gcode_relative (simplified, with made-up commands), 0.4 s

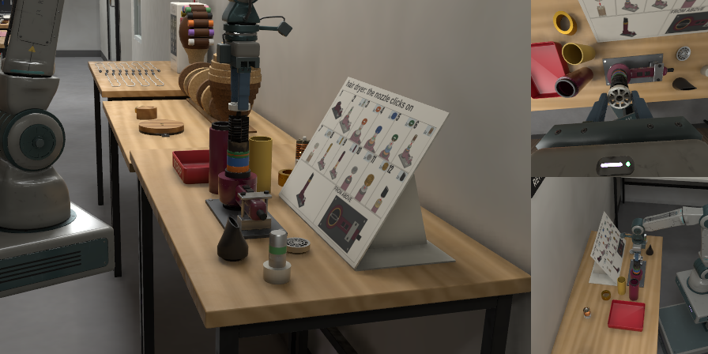R 442 -142 228, 0 0 -100, -36 -93 0, 43. Base. Camera -388 -1275 471, 60 75 -27, 79 -62 3

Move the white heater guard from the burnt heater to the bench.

G91 G1 X-43.3 Y-25.2 Z8.3 A0.0 B0.0 C0.0 S38.7
